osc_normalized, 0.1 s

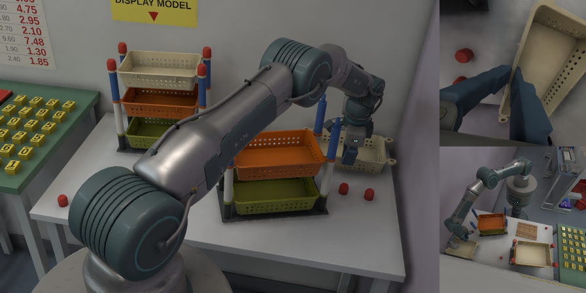R 777 -181 44, 12 3 -99, 96 24 12, 5. Base. Camera -328 -318 849, 73 35 -59, 45 -89 1

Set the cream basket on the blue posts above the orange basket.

[0.002, 0.005, 0.059, 0.000, 0.000, 0.000, 0.99, 0.000, 0.000, 0.000]
